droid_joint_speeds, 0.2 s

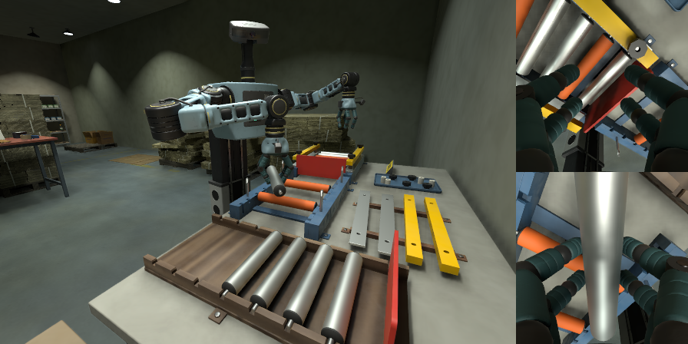R joints 66 64 -69 129 -99 96 17, 373 -217 149, 0 -1 -100, -70 -71 0, 29, tips 19 -22 130, 19 23 130, -19 23 130, -19 -22 130. L joints 114 99 -94 122 -83 108 -14, 333 420 260, 0 0 -100, 78 -62 0, 40, tips 19 28 131, 19 -28 131, -19 -28 131, -19 27 131. Torso joints 810. Base. Camera 814 -773 379, -65 70 -28, 74 67 -3

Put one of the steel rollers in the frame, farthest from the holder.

[0.07, -0.81, -0.15, -0.03, -0.10, 0.21, 0.15, 0.88, 0.000, 0.000, 0.000, 0.000, 0.000, 0.000, 0.000, 0.000, 0.000, 0.000, 0.000, 0.000, 0.00, 0.00, 0.00, 0.00, 0.00, 0.00, 0.00, 0.64, 0.000, 0.000, 0.000, 0.000, 0.000, 0.000, 0.000, 0.000, 0.000, 0.000, 0.000, 0.000, 0.000, 0.000, 0.000, 0.00]
